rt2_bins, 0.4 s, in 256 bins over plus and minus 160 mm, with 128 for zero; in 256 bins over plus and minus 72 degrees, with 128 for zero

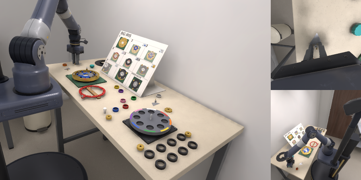R 416 374 15, 0 -1 -100, 43 -90 1, 20. Base. Camera -102 -898 468, 59 68 -43, 78 -61 9

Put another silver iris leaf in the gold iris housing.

0 128 128 128 128 128 129 254 128 128 128
